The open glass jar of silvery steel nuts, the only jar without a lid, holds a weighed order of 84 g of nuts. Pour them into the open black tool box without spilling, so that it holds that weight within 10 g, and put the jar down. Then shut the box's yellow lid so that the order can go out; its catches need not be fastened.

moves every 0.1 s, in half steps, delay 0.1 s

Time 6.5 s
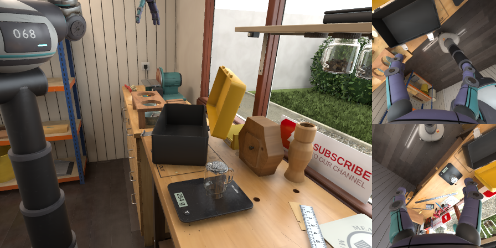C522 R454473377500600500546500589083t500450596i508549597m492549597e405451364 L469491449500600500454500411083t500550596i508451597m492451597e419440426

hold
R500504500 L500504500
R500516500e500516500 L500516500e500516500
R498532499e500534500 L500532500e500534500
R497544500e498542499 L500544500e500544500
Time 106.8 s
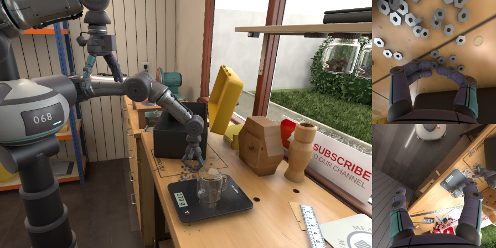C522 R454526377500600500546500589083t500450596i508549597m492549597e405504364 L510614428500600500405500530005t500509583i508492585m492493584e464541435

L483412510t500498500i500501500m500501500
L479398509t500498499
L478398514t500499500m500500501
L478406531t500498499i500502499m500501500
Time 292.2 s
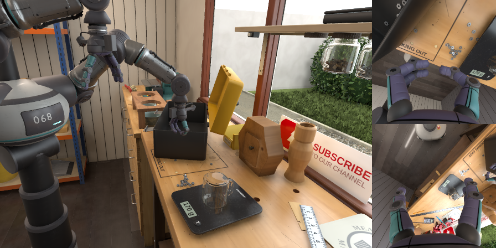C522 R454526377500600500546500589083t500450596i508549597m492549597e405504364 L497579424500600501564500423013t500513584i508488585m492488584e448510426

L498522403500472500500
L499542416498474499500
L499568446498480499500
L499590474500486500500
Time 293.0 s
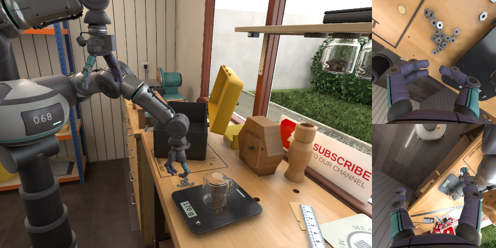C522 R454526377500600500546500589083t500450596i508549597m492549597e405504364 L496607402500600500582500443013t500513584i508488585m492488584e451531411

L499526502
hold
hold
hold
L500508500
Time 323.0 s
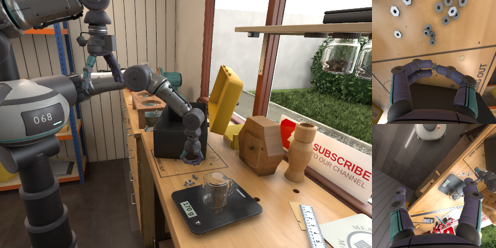C522 R454526377500600500546500589083t500450596i508549597m492549597e405504364 L509607424500600500400500492004t500508584i508493585m492493584e463531438

L478406545i500503499
L478420563
L480446584t500498499e472456564
L483476596e479476571
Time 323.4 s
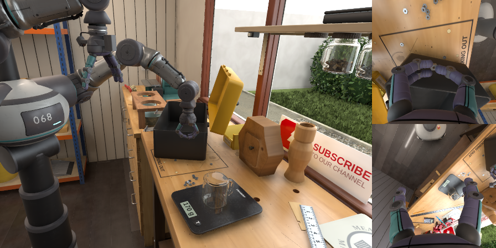C522 R454526377500600500546500589083t500450596i508549597m492549597e405504364 L504586433500600500400500493003t500508585i508493585m492493584e456514446

L486508596t500498498i500503498
L487530584
L493542551
L498542520t500499499i500501499
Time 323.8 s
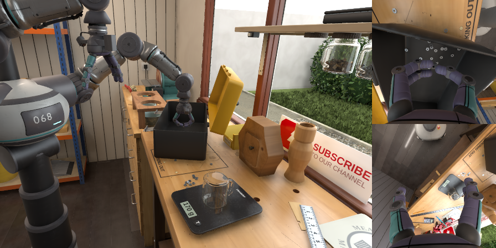C522 R454526377500600500546500589083t500450596i508549597m492549597e405504364 L500584455500600500400500492002t500507584i508494585m492493584e453512460

L499526504t500501500i500499500
Li500498501
Lt500501501
hold
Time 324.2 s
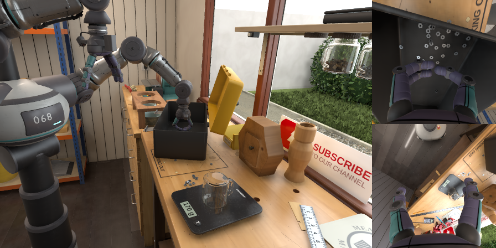C522 R454526377500600500546500589083t500450596i508549597m492549597e405504364 L500590458500600500400500493001t500507583i508495584m492493584e454515461

hold
hold
hold
hold
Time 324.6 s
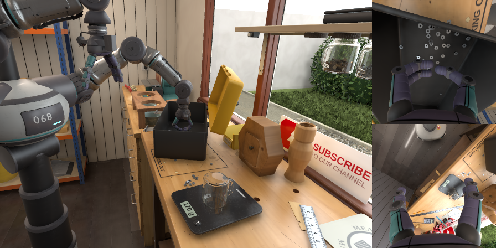C522 R454526377500600500546500589083t500450596i508549597m492549597e405504364 L500590458500600500400500492002t500507584i508494585m492493584e454515461

Li500499500
L500498500t500504500i500496500m500496500
L500492500t500505500i500495500m500495500
L500478497
L500466493i500497500
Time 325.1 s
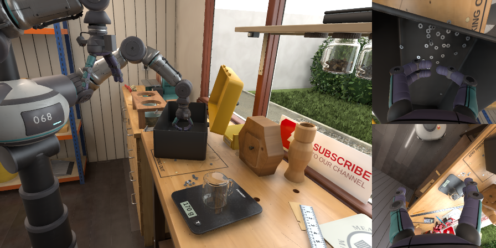C522 R454526377500600500546500589083t500450596i508549597m492549597e405504364 L500590458500600500400500492006t500509584i508492585m492492584e454514461

L506458470
L516454443
L522470420
L525490410
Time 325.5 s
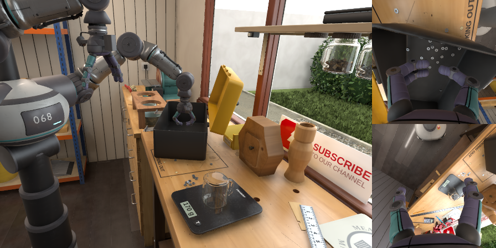C522 R454526377500600500546500589083t500450596i508549597m492549597e405504364 L501581451500600500400500493012t500512584i508488585m492488585e453511457

L526500405
L526506408
L522528420
L518554437
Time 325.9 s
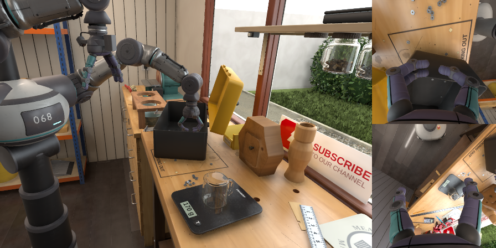C522 R454526377500600500546500589083t500450596i508549597m492549597e405504364 L507580431500600500400500492013t500512584i508488585m492488585e457516444

L509576463
L503590485
L501592498
L500588503
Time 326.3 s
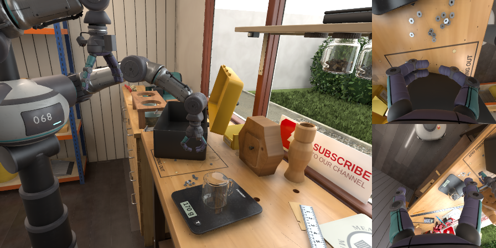C522 R454526377500600500546500589083t500450596i508549597m492549597e405504364 L509593422500600500400500493013t500512584i508488585m492488585e462529436

L499570502
L500546500
L500522500
hold
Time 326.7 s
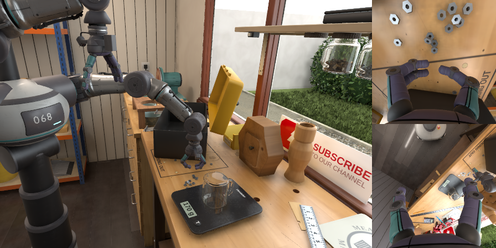C522 R454526377500600500546500589083t500450596i508549597m492549597e405504364 L510611422500600500400500492013t500512584i508488585m492488585e464539435

hold
hold
L500500497500488500500
L499500494500472500500
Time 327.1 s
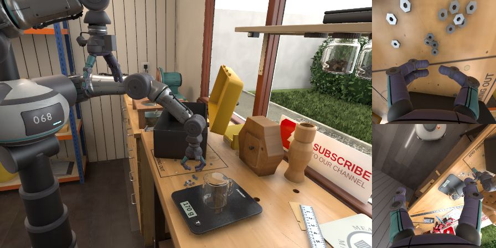C522 R454526377500600500546500589083t500450596i508549597m492549597e405504364 L510612422500600500400500491013t500512584i508488585m492488585e464540435

L498498489500452500500
L499498484500438500500
L500500486500446500500
L499500492500462500500
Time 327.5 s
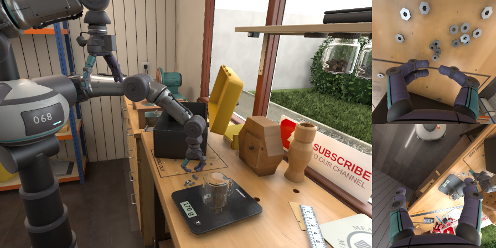C522 R454526377500600500546500589083t500450596i508549597m492549597e405504364 L510612419500600500410500456013t500512584i508488585m492488585e463541433

L500498497500480500500
hold
hold
L500510500500496500500
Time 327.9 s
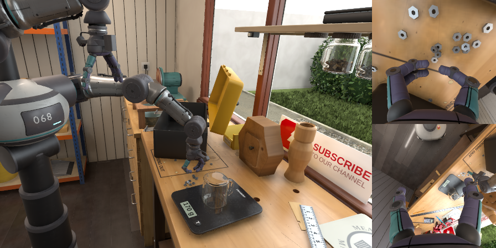C522 R454526377500600500546500589083t500450596i508549597m492549597e405504364 L510612418500600500417500445013t500512584i508488585m492488585e463541431

L499518502500492500500
L497518500500494500500
L498512499
L500506500
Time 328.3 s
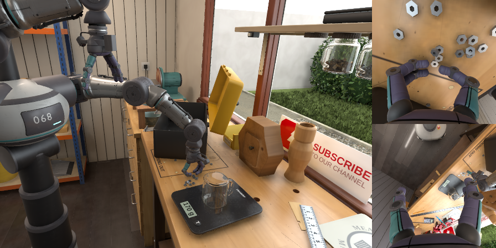C522 R454526377500600500546500589083t500450596i508549597m492549597e405504364 L509615419500600500419500441013t500512584i508488585m492488585e463544431

hold
hold
Lt500497500i500502500m500501500
Lt500495500i500505500m500505500
hold
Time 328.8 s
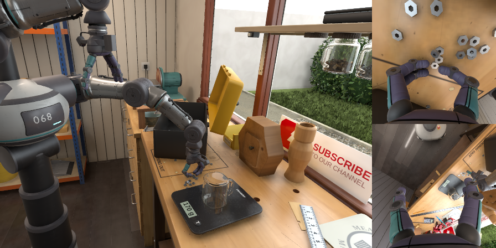C522 R454526377500600500546500589083t500450596i508549597m492549597e405504364 L510615419500600500419500441011t500511584i508489585m492489585e463545431

Lt500500499i500501500m500501500
Lt500499499i500501499m500501499
Lt500498499
hold
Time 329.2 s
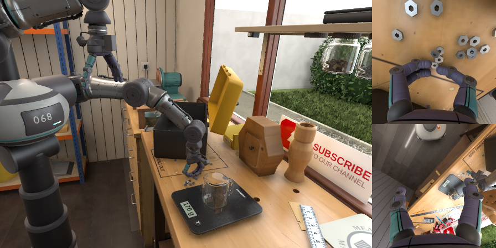C522 R454526377500600500546500589083t500450596i508549597m492549597e405504364 L510615419500600500419500441006t500508583i508491584m492492584e463545431

Lt500500501i500501501m500501501
Lt500499500i500501500m500500501
L500496500t500499499i500502499m500501500
L498494499i500502499
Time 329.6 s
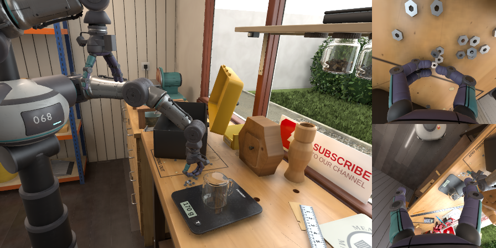C522 R454526377500600500546500589083t500450596i508549597m492549597e405504364 L510615419500600500419500441005t500508584i508491585m492492585e463545431

L498492499
L498482503t500500501i500501500m500501500
L492448519t500499500
L483416534i500502499m500501500
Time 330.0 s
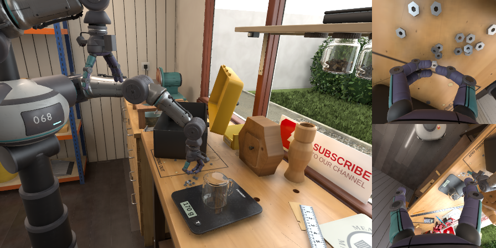C522 R454526377500600500546500589083t500450596i508549597m492549597e405504364 L509613419500600500419500441004t500508584i508492585m492493584e463542431

L480400542t500498499
L479398544
L480416545t500499500i500502500m500500501
L489458529i500503500
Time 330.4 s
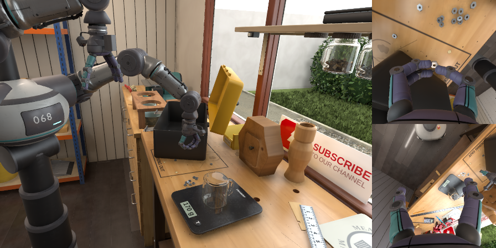C522 R454526377500600500546500589083t500450596i508549597m492549597e405504364 L505591428500600500419500441003t500507584i508492585m492494584e459522437

hold
hold
Li500503499
L498496503
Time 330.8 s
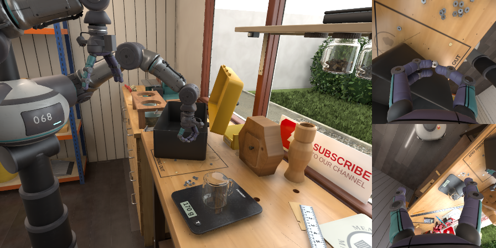C522 R454526377500600500546500589083t500450596i508549597m492549597e405504364 L504588431500600500419500441003t500508585i508493586m492494585e457517440

L495486511t500499499
L494478518
L495476521i500503498
L492478531
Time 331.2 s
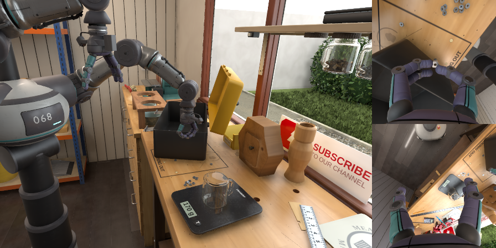C522 R454526377500600500546500589083t500450596i508549597m492549597e405504364 L503585434500600500419500441003t500508585i508493586m492494585e456515441

L488478565
L486488593t500498498i500503498
L485512597
L488532582
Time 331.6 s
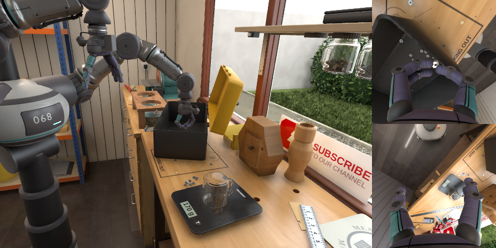C522 R454526377500600500546500589083t500450596i508549597m492549597e405504364 L501582449500600500419500441003t500508584i508493585m492494585e453511450

L494542547
L498540516
L499522502t500497498
hold
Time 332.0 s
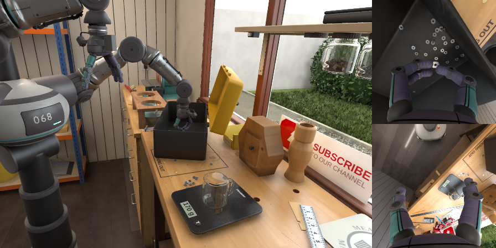C522 R454526377500600500546500589083t500450596i508549597m492549597e405504364 L500590458500600500419500441003t500508584i508493585m492494585e455514456

hold
Lt500497499
Li500504498
hold
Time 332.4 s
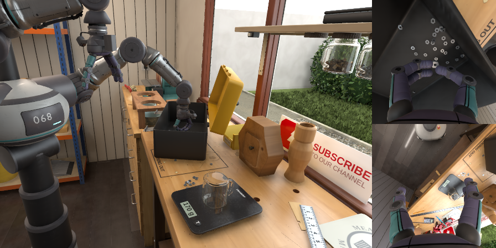C522 R454526377500600500546500589083t500450596i508549597m492549597e405504364 L500590458500600500419500441003t500508584i508493585m492494585e455514456

hold
Lt500497498
hold
Lt500499498i500502498m500498500
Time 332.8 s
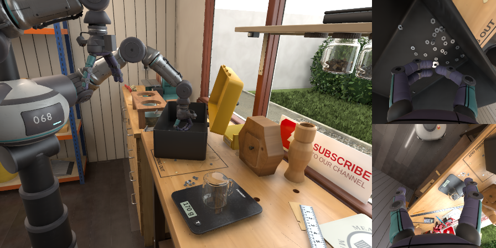C522 R454526377500600500546500589083t500450596i508549597m492549597e405504364 L500590457500600500419500441003t500508584i508493585m492494585e455514456

L500498500t500503498i500498498m500494499
L500492500t500504498i500497498
L501476498500496500500t500504500i500495500m500496500
L503462490500486500500t500503501i500496501
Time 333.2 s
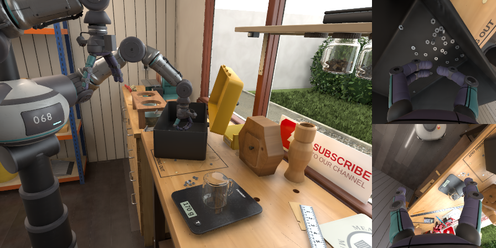C522 R454526377500600500546500589083t500450596i508549597m492549597e405504364 L500589457500600500419500441007t500509583i508492583m492490584e455514456

L509454460500472500500
L515458430500460500500t500501501i500499501
L520476409500456500500
L522490400500456500500
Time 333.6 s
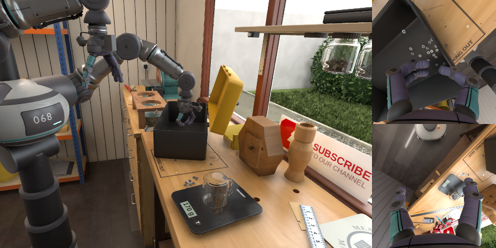C522 R454526377500600500546500589083t500450596i508549597m492549597e405504364 L502580447500600500435500424013t500512584i508489584m492488585e453511449

L523498399500454500500
L523506399500454500500
L521524405498456499500
L517544421498462499500
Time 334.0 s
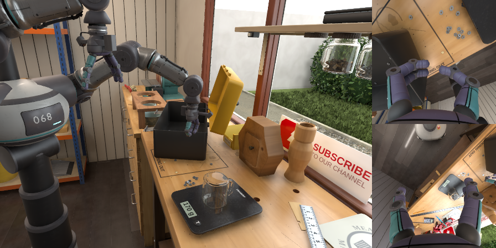C522 R454526377500600500546500589083t500450596i508549597m492549597e405504364 L508581425500600500464500407013t500512584i508489584m492488585e456517434

L512570452500472500500
L505592479500484500500
L502600494500492500500
L500594500500494500500
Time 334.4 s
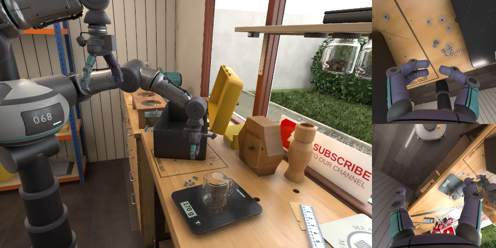C522 R454526377500600500546500589083t500450596i508549597m492549597e405504364 L510598415500600500481500402013t500512584i508489584m492488585e459531427

L499574502
L500548500498498499500
L500522500
L499506502
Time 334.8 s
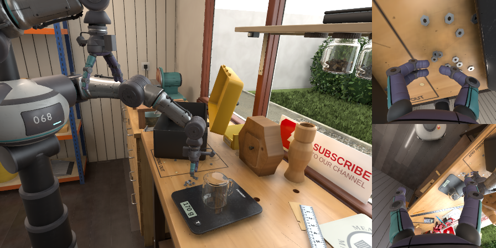C522 R454526377500600500546500589083t500450596i508549597m492549597e405504364 L510612415500600499484499401013t500512584i508489584m492488585e462543426

hold
hold
L500508500500504500500
L500518500500510500500
L498518499
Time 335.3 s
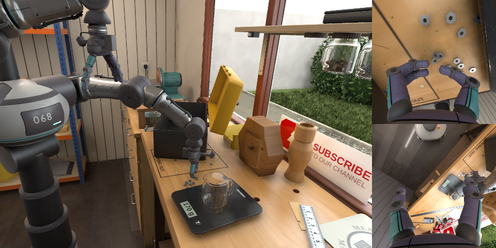C522 R454526377500600500546500589083t500450596i508549597m492549597e405504364 L510613415500600499483499401013t500512584i508489584m492488585e462544427

L498512499
hold
hold
Lt500498500i500501500m500502500
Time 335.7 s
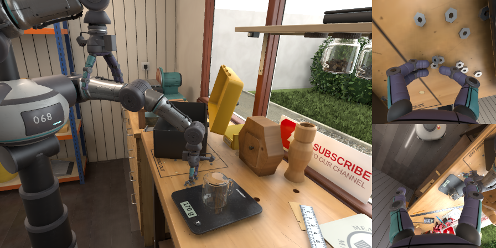C522 R454526377500600500546500589083t500450596i508549597m492549597e405504364 L509616415500600499480499402013t500512584i508489584m492488585e462546427

Lt500495500i500505500m500505500
hold
Lt500499500i500501500m500501500
Lt500499499i500501499m500501499
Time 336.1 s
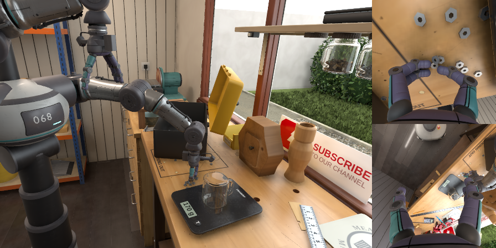C522 R454526377500600500546500589083t500450596i508549597m492549597e405504364 L509616415500600499480499402006t500509584i508491585m492492585e462546427

hold
Lt500498499
Li500501500
Lt500498501i500502501m500501501
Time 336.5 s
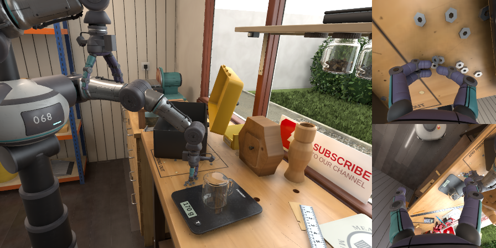C522 R454526377500600500546500589083t500450596i508549597m492549597e405504364 L509616415500600499480499402006t500509583i508491584m492492584e462546427

L500498500t500499500i500501500m500501501
L500494500t500499499m500501500
L500492500t500498499i500502499
L499484504
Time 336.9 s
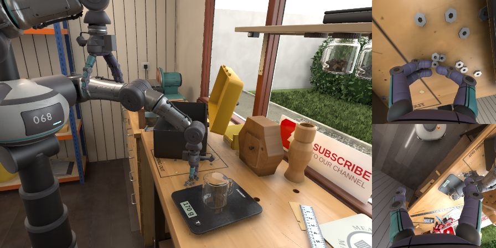C522 R454526377500600500546500589083t500450596i508549597m492549597e405504364 L510615415500600499480499402004t500508584i508492585m492493585e462546427

L492456519t500500501i500501501m500500501
L484428536t500499500i500501500m500501500
L481414543t500501501m500500501
L483412544
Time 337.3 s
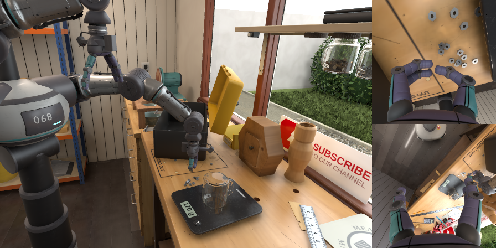C522 R454526377500600500546500589083t500450596i508549597m492549597e405504364 L508606419500600499480499402002t500507584i508493585m492493585e461535428

L487428540
L492464521
hold
hold
